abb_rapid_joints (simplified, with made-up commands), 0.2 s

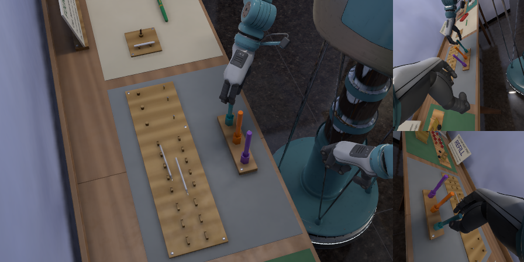R joints -14 40 -23 123 4 -57 37, 334 -248 134, 5 -2 -100, 99 11 5, 22, tips 15 28 124, 21 66 126, 4 65 125. L joints 79 37 -108 91 -69 37 126, 421 99 206, 0 0 -100, 0 100 0, 29, tips 16 -17 107, 16 -77 108, 6 -44 75. Torso joints 496. Base. Camera 1018 160 1097, -45 -35 -82, -62 79 0
T_ROB_R: MoveAbsJ [-13.9,40.0,-22.9,122.8,3.6,-56.9,37.4], v10, fine, tool0;
T_ROB_R: g_MoveTo 22.5;
T_ROB_R: Set_thumb [15.2,28.0,124.1];
T_ROB_R: Set_index [21.3,65.6,125.5];
T_ROB_R: Set_middle [4.5,65.4,125.4];
T_ROB_L: MoveAbsJ [78.8,37.0,-107.8,90.6,-69.2,36.9,126.3], v10, fine, tool0;
T_ROB_L: g_MoveTo 28.6;
T_ROB_L: Set_thumb [15.7,-16.6,107.0];
T_ROB_L: Set_index [16.2,-76.8,107.7];
T_ROB_L: Set_middle [6.2,-43.8,74.5];
Set_torso [495.6];
Set_base [0.0,0.0,0.0];

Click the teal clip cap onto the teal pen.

T_ROB_R: MoveAbsJ [-13.7,41.1,-21.9,126.0,5.3,-59.9,37.3], v100, fine, tool0;
T_ROB_R: g_MoveTo 22.3;
T_ROB_R: Set_thumb [15.7,28.3,124.1];
T_ROB_R: Set_index [21.0,65.7,125.3];
T_ROB_R: Set_middle [4.6,65.3,125.7];
T_ROB_L: g_MoveTo 29.1;
T_ROB_L: Set_thumb [15.4,-15.9,106.5];
T_ROB_L: Set_index [16.4,-76.5,107.7];
T_ROB_L: Set_middle [6.3,-44.1,74.0];
Set_base [0.1,-0.2,0.0];
